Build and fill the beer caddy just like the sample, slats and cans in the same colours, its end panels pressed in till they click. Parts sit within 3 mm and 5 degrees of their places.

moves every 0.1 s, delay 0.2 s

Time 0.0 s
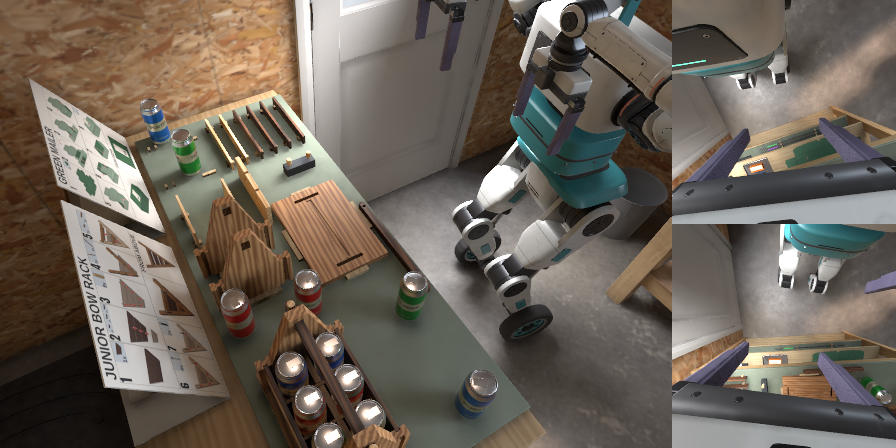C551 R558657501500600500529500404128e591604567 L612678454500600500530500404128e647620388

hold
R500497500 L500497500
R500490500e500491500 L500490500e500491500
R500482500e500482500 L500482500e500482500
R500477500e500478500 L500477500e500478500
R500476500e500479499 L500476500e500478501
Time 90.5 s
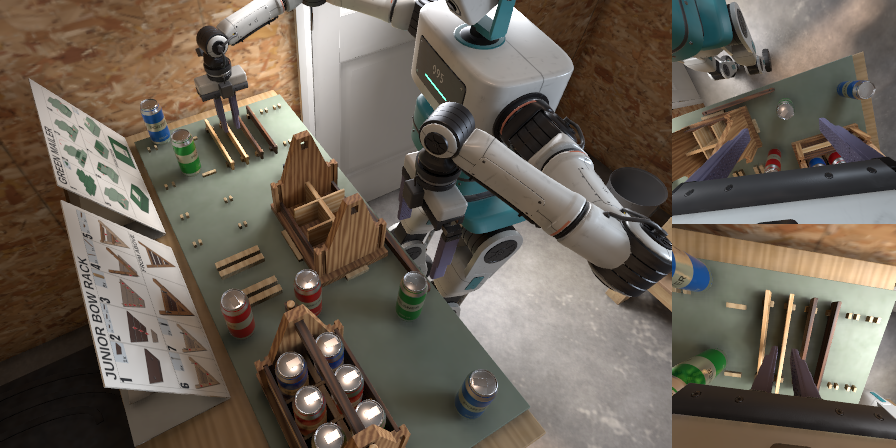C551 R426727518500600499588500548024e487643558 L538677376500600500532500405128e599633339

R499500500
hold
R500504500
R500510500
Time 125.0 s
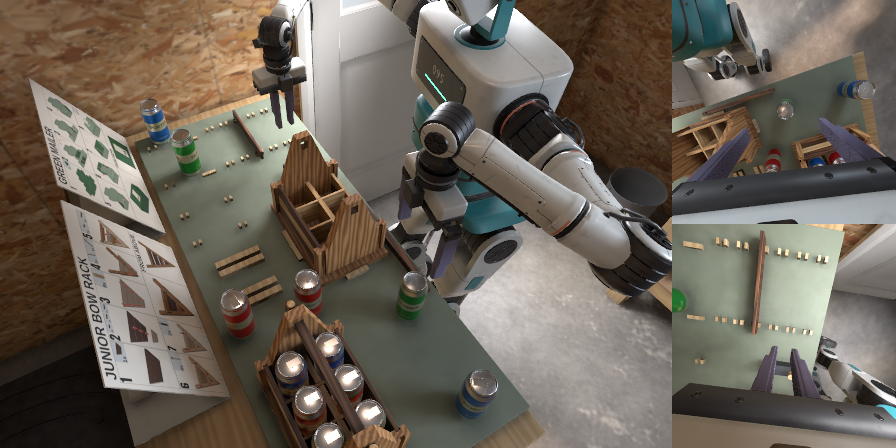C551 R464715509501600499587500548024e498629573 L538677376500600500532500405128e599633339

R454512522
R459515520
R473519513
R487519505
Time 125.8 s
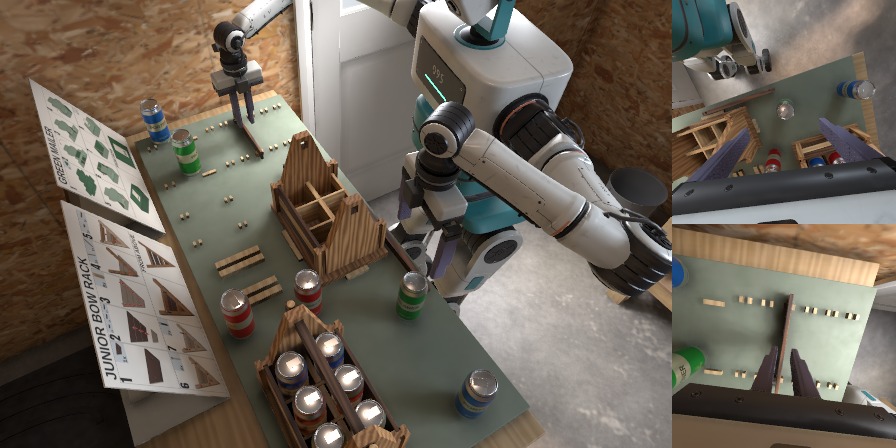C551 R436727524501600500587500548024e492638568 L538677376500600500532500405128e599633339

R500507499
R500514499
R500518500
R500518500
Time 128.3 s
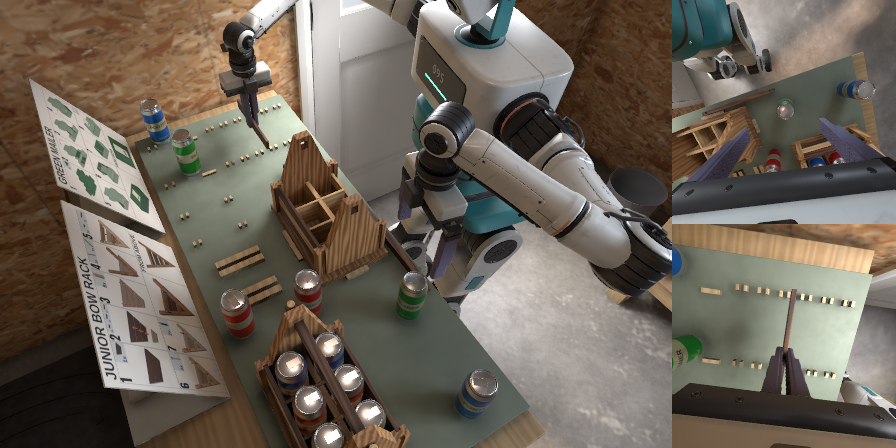C551 R444724519499600500588501548007e495637571 L538677376500600500532500405128e599633339

R543483479e505488502
R544483478
R544483478
R543483478
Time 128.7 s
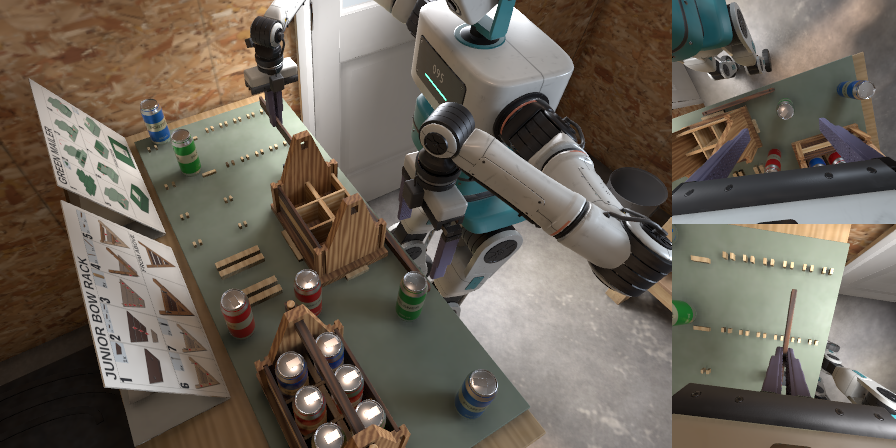C551 R462715509499600500588501548007e498632574 L538677376500600500532500405128e599633339

R543483478
R543483478
R543483478e497482484
R542483476e496479479
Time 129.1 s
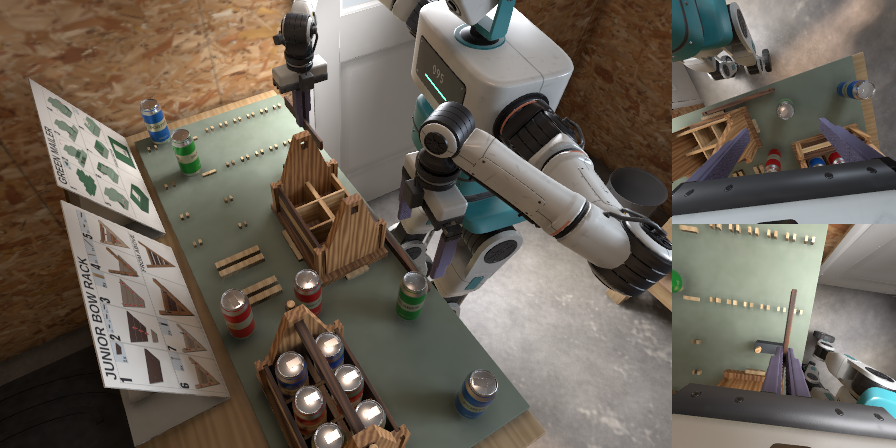C551 R481707500499600500588501548007e498627572 L538677376500600500532500405128e599633339

R539485472e494479472
R535487466
R528490460
R521493455500499498500
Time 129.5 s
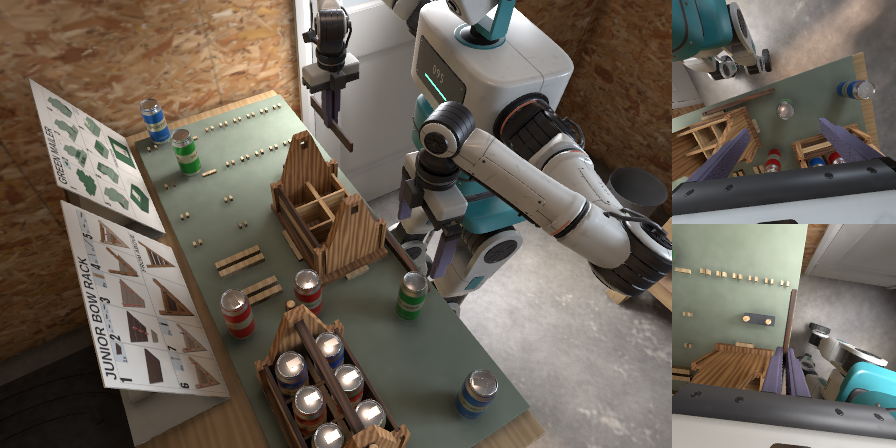C551 R500700489499600500588501548007e496618562 L538677376500600500532500405128e599633339

R513496451500499496500
R507499449501500494500
R505501449501500494500
R504504451501500494500
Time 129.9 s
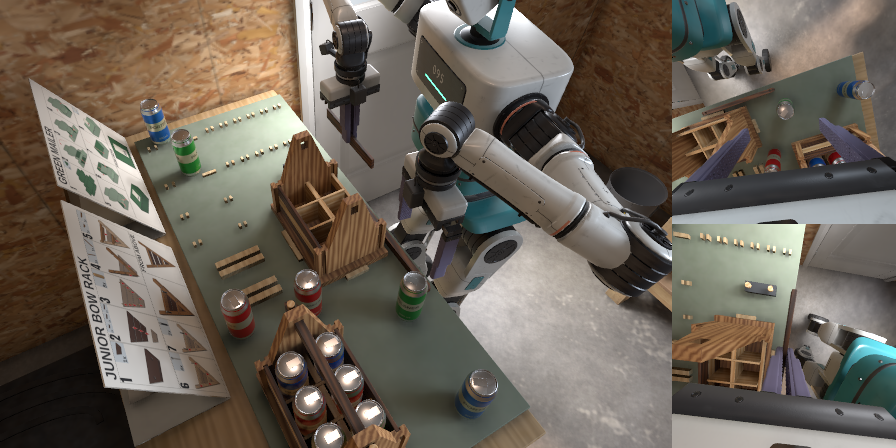C551 R510697469502600501587497548007e492612540 L538677376500600500532500405128e599633339

R503512456501500495500
R502520463501500495500
R500523479
R499521494499500499500
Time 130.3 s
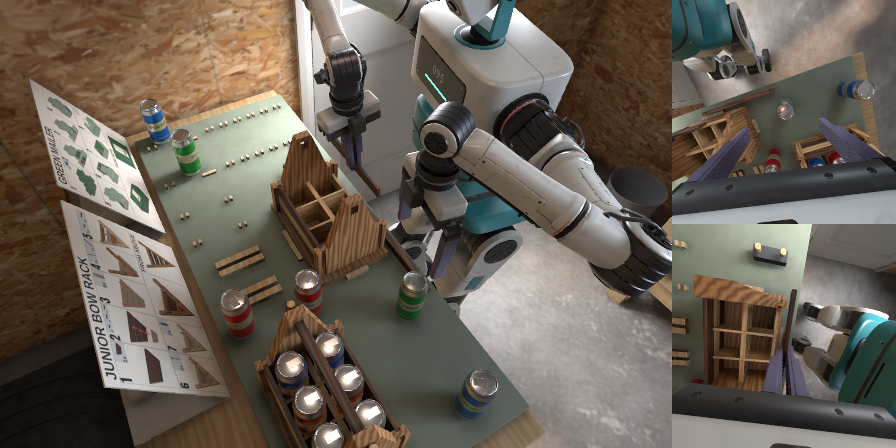C551 R512699448512599505587487548007e490616517 L538677376500600500532500405128e599633339

R498512500
R498504501500500500500
hold
hold
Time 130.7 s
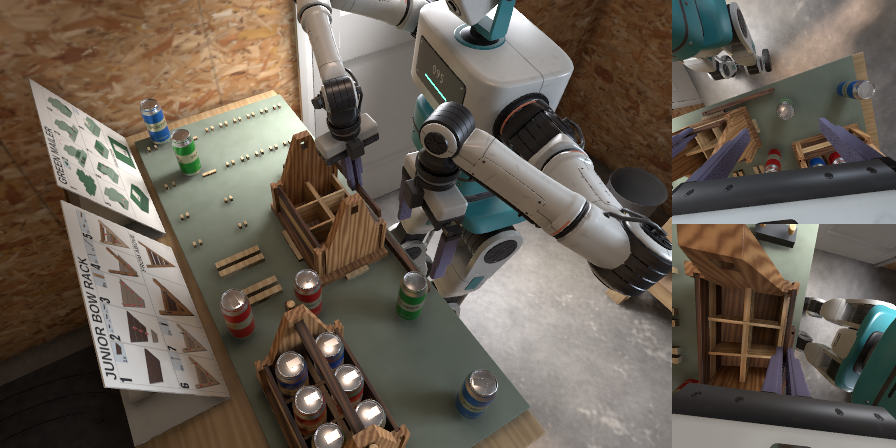C551 R512707442515599505586485548007e489622511 L538677376500600500531500405128e599633339

hold
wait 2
R500500501
hold
hold
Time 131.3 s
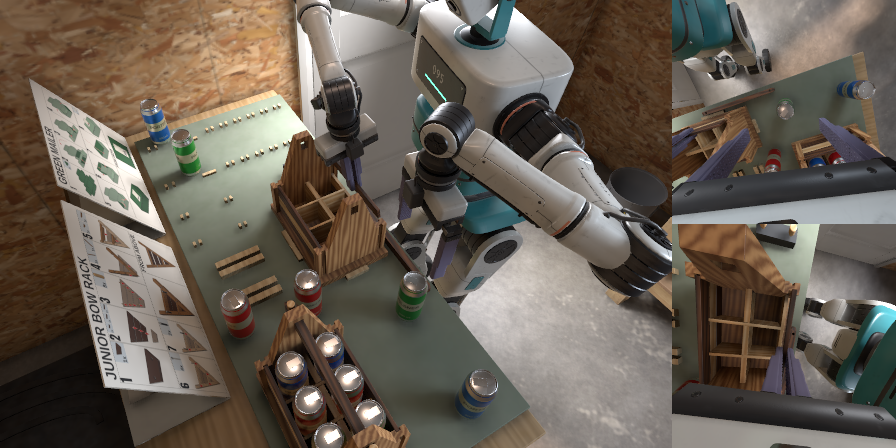C551 R512708442515599505586485548007e489622510 L538677376500600500532500405128e599633339

hold
R500503500
R500506500
R500506500
R500504499
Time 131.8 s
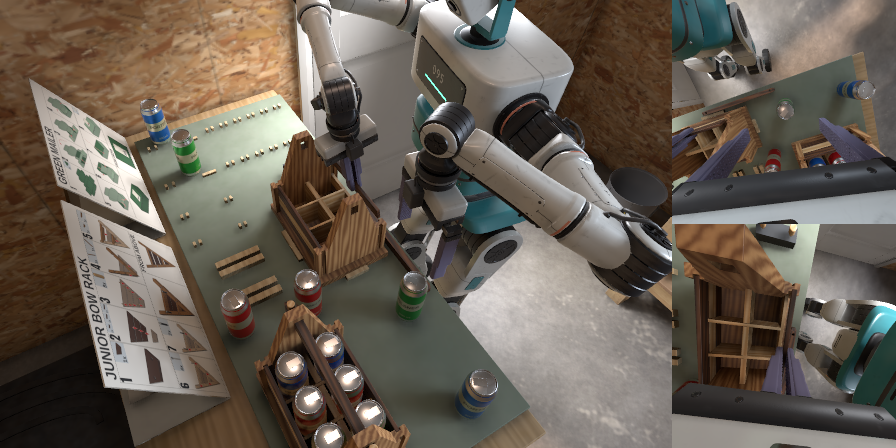C551 R512708443515599505586485548007e489622511 L538677376500600500532500405128e599633339

R499503499500499500500
R498502499500498500500
R498502501
R498502502500500501500
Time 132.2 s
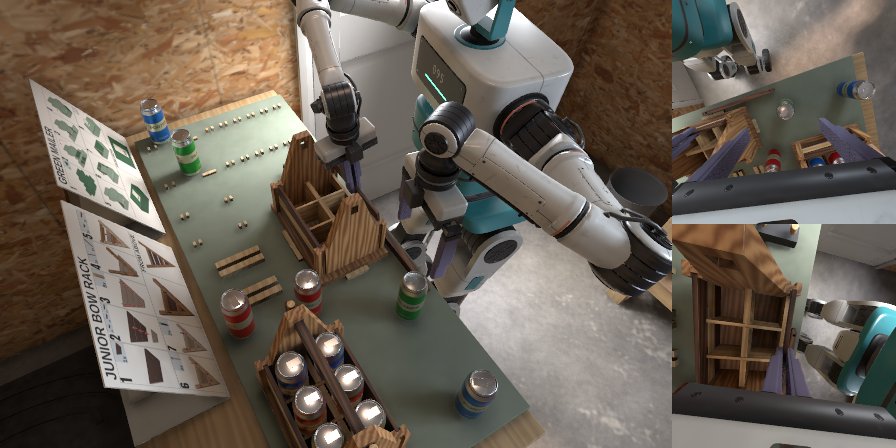C551 R511710442514599506586484549007e489623510 L538677376500600500532500405128e599633339

R497502501500501502500
R497502500500502503500
R498502500498501505500
R499503500496501508500
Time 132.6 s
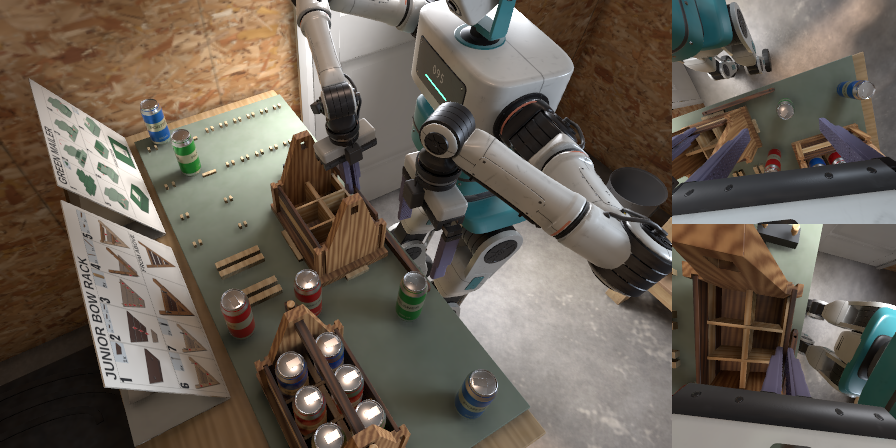C551 R511711443513599506587486548007e489623510 L538677376500600500532500405128e599633339

R500503500496500509500
R500502500497500507500
R500501500498500503500
hold
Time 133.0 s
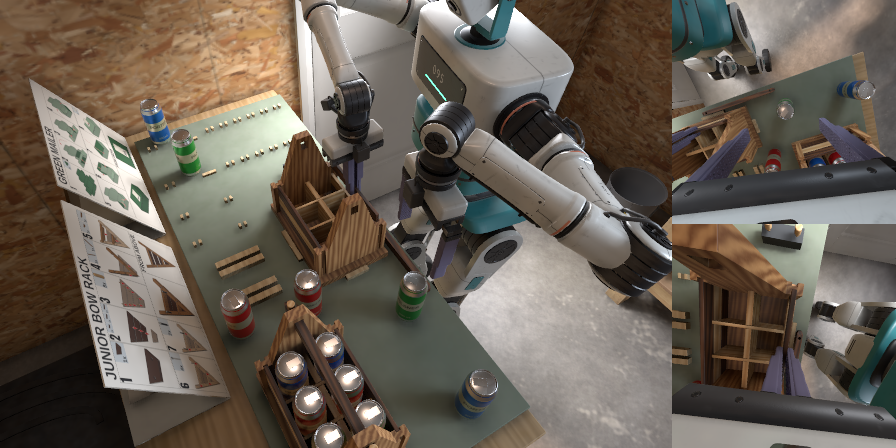C551 R511712443502600501588498548007e490619510 L538677376500600500532500405128e599633339

hold
hold
R500510500500500501500
R500519500e501502492
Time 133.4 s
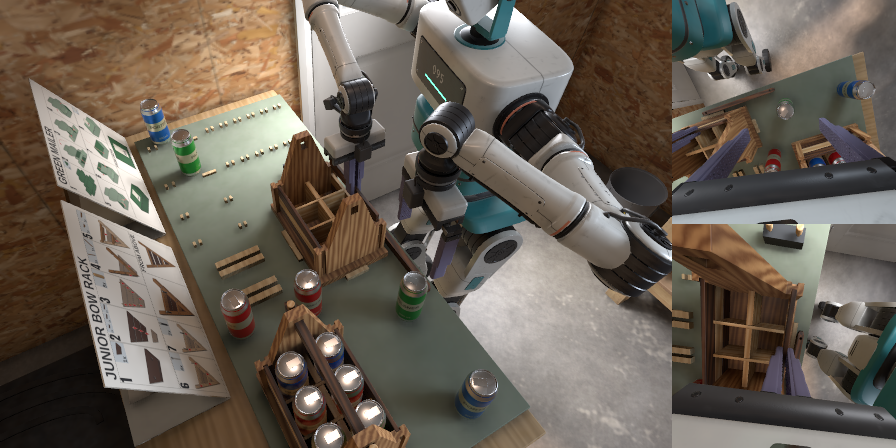C551 R511712443501600499588500548007e490618511 L538677376500600500532500405128e599633339

R500516500e502500493
R500508500e502499496
R500503500e501499498
hold
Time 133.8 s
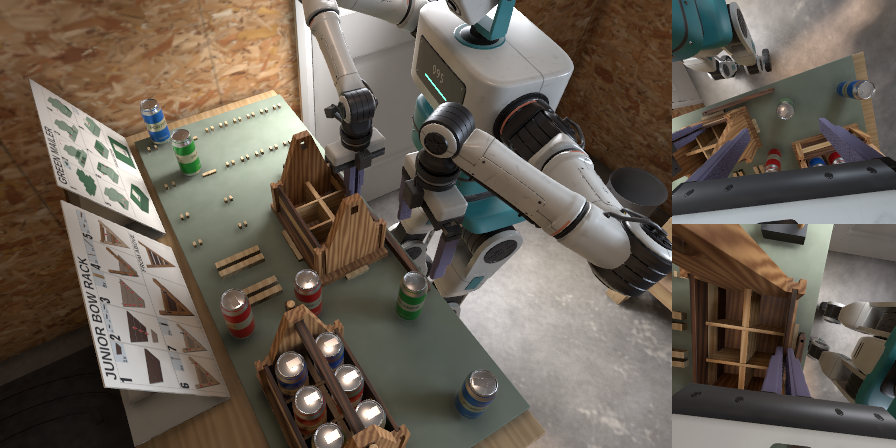C551 R511718443500600500588500548007e491619508 L538677376500600500532500405128e599633339

hold
hold
R500501500500500500517
hold
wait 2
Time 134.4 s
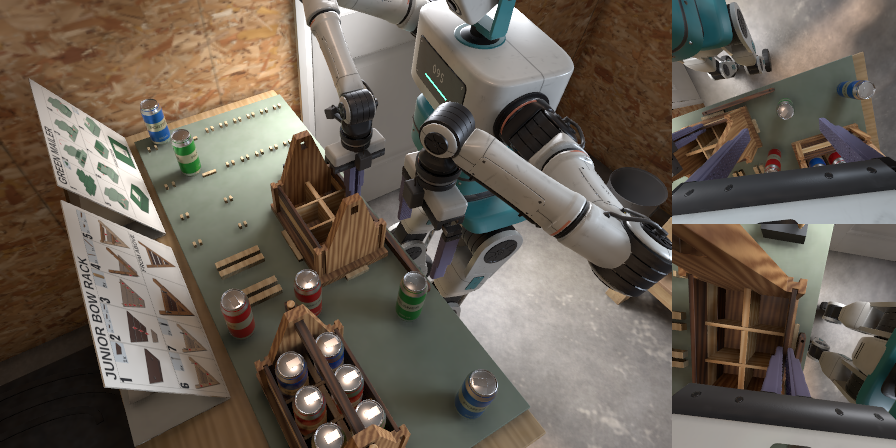C551 R511718443500600499588501548007e491619508 L538677376500600500532500405128e599633339

hold
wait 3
R500489500 L501508500500503500460
R499476502 L502516499500507500460
R497467511 L503525499500510500460
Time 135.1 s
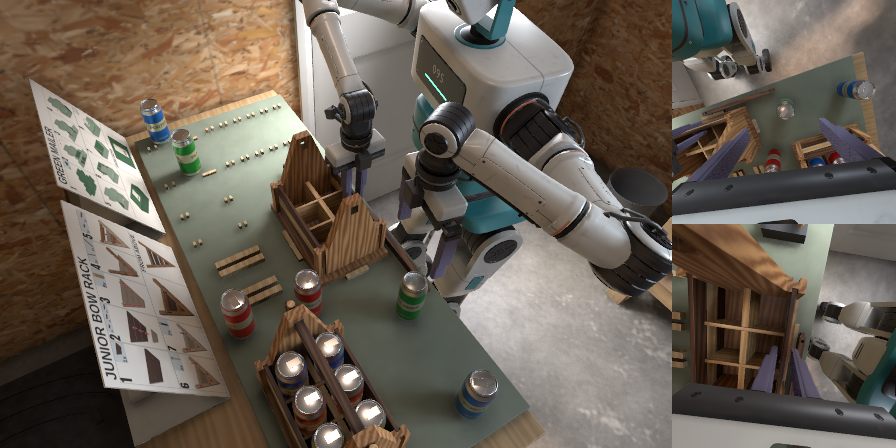C551 R511719443500600499588501548024e491619508 L538677376500600500532500405128e599633339

R493465523 L503531499500512500500
R489473536 L503535499500513500464
R487483545 L503535500500511500500
R486489548 L502528500500506500500
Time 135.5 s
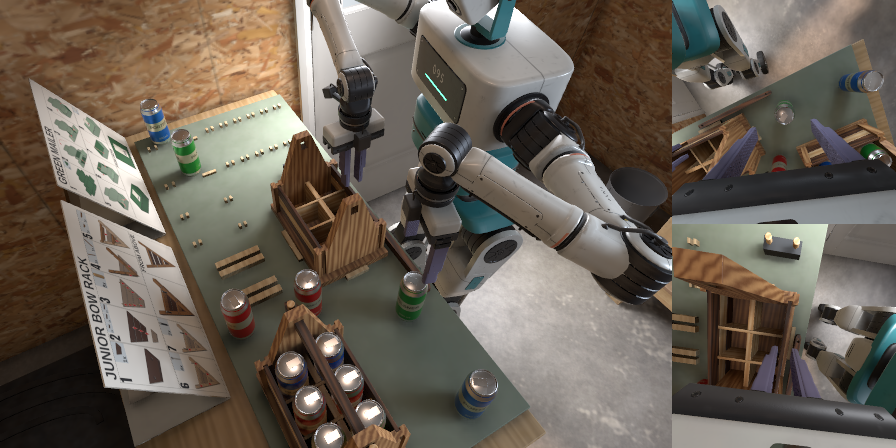C551 R509705448499600499588501548024e492612517 L539688376500600500518500402089e602638338

R486493549 L501519500
R485494550 L500510500
R485494550
R485495549
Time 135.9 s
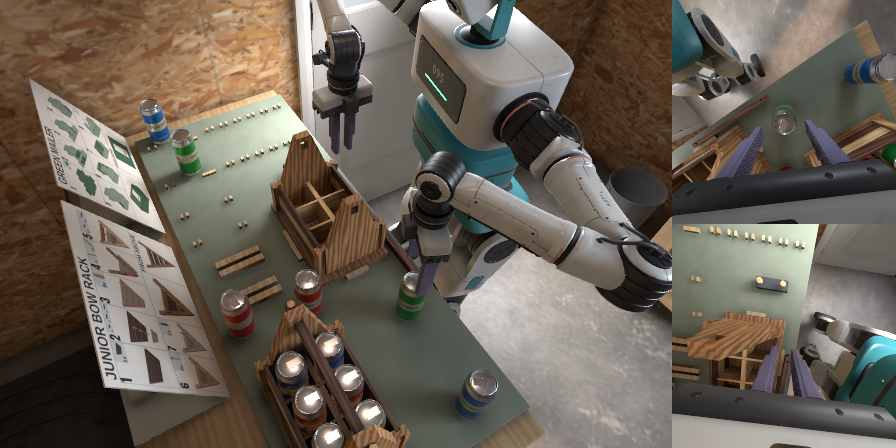C551 R504700469500600499588501548024e492611541 L540700376500600500507500400074e604642338

R485495549
R485494548
R486495545e523515543
R489496535 L500500500499501500500
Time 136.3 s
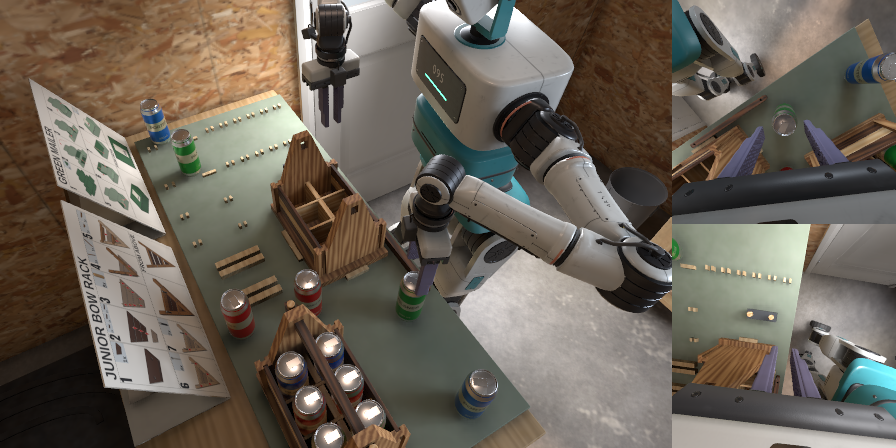C551 R497697491500600498587501548024e499617566 L540701376500600500507500400074e604643338

R493497524
R496499513 L500500500500500500500
hold
R499500500
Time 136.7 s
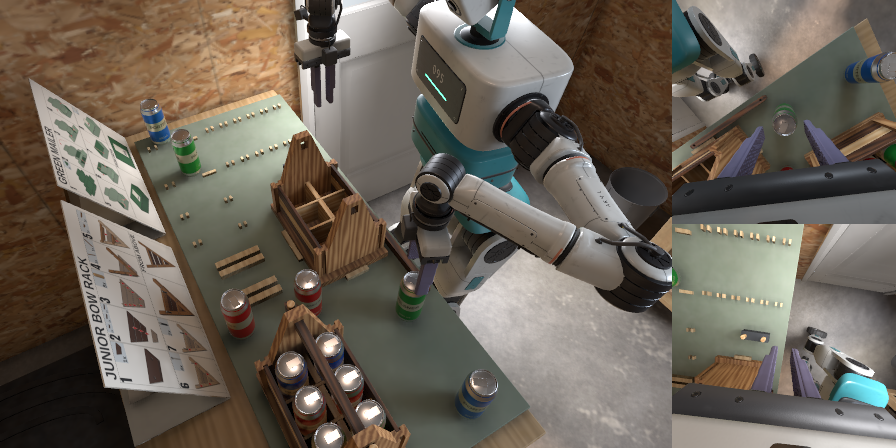C551 R493695506500600498587501548024e507623581 L540701376500600500506500400074e604643338

hold
hold
hold
L500509499
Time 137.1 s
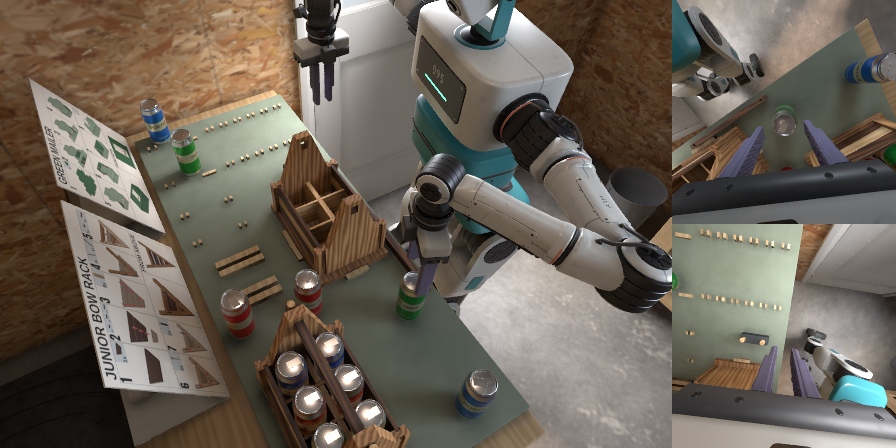C551 R492695507500600499588501548024e508624581 L540701376500600500507500400074e604643338

L500518499
L500523499
L500524500e502503500
L500522500e501501500
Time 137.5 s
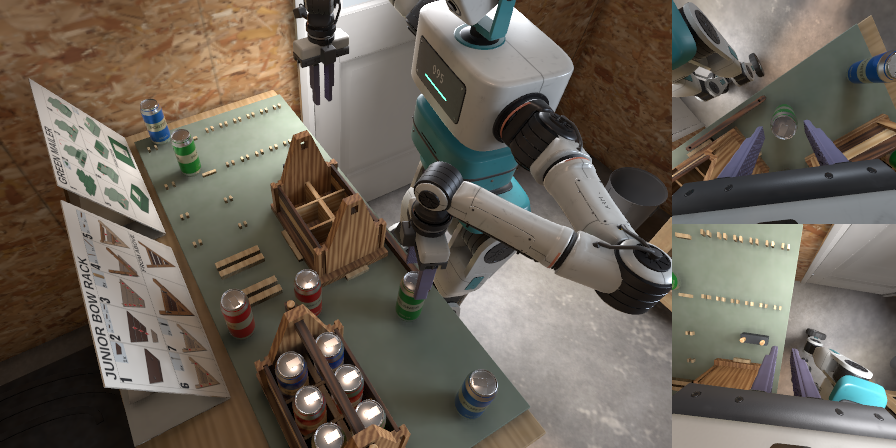C551 R492695507500600499588501548024e508624581 L540706376500600500507500400074e604644338

L500517500
L500510500
hold
hold
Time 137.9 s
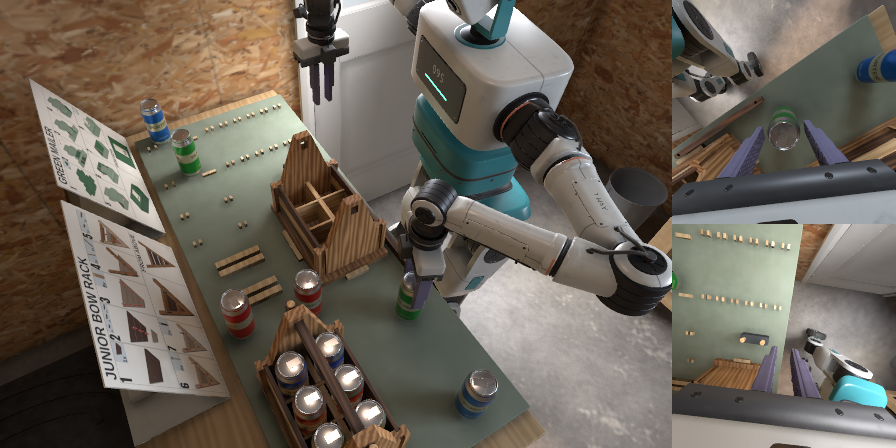C551 R492695507500600499588501548024e508623581 L540715376500600500507500400074e605645338

L500500500500500500477
hold
hold
hold
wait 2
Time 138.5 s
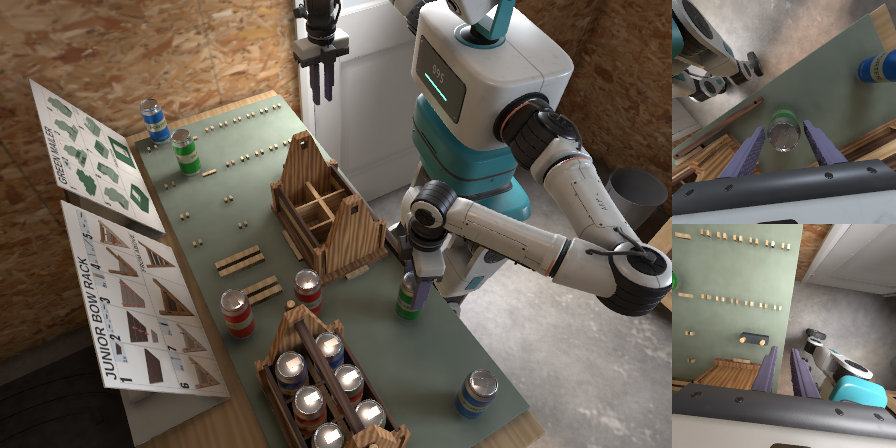C551 R492695507500600499588501548024e508623581 L540715376500600500507500400061e605645338

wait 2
L500488500500501500500
L499474501500503500500
L496461503500505500500
L492452506500507500500
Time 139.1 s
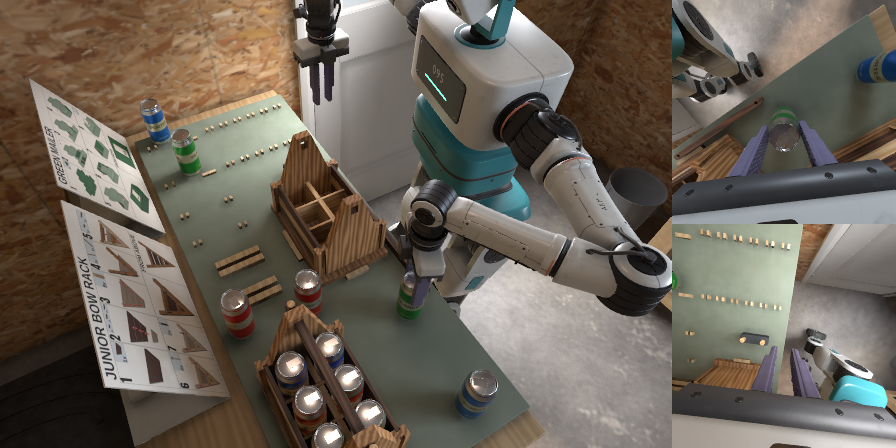C551 R492695507500600499588500548024e508623581 L540714375500600500506500400057e605645338

L487450511500509500500e478476502
L483452515500511500500e473471504
L479454517500512500500e469469507
L477456519500512501500
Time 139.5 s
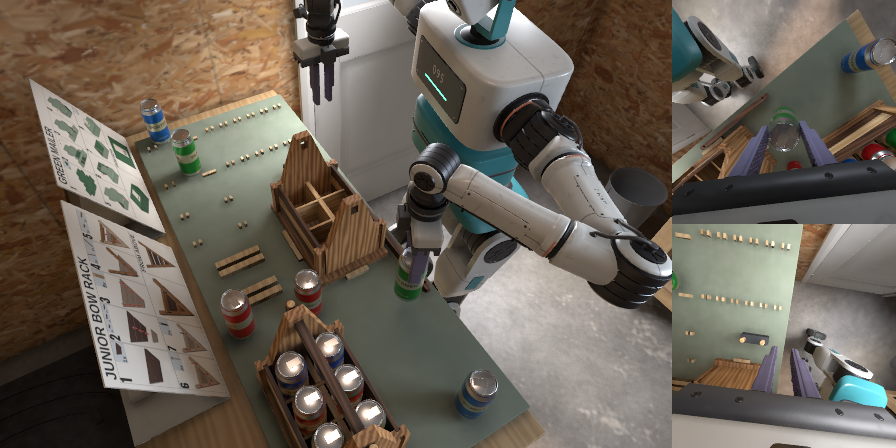C551 R492695507500600500588500548024e508623581 L537694378500600500495500400057e599638338

L475457520500512501500
L475458521500513500500
L475458521500513500500
L475458521500512501500e471473521
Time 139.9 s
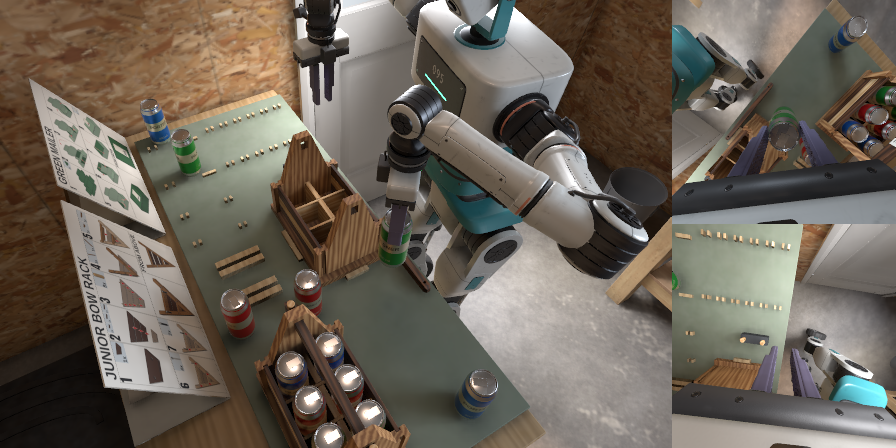C551 R492695507500600500588501548024e508623581 L527674387500600500477500403057e584625342

L474458521500512501500e472473524
L473460522500513501500e471476526
L469468526500514501500e468481529
L466478528500514501500e461493529
